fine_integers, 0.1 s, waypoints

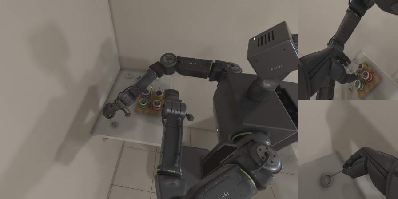R 685 -17 96, 21 -5 -98, 92 36 18, 0, tips 13 32 104, 18 42 105, 3 47 106, -11 39 103, -23 40 92. L 346 -43 281, 16 -36 -92, 13 93 -34, 33, tips 13 -17 104, 18 -62 105, 3 -62 106, -10 -62 102, -23 -64 91. Camera 387 398 804, 9 -64 -77, -99 -15 1
68514,-1726,9600,16647,24185,1144,9,1304,3174,10437,1810,4225,10502,337,4659,10557,-1065,3912,10260,-2336,4023,9226,34641,-4294,28079,1426,29063,-5290,3318,1274,-1652,10446,1758,-6218,10510,286,-6243,10552,-1025,-6224,10203,-2278,-6397,9131

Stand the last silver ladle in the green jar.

68476,-1767,9621,16868,24080,1116,0,1301,3571,10347,1756,4089,10517,312,4261,10464,-1062,3889,10255,-2321,3995,9219,34590,-4358,28085,1457,29095,-5240,3229,1293,-1651,10439,1755,-6223,10508,288,-6170,10458,-1021,-6163,10199,-2276,-6402,9128
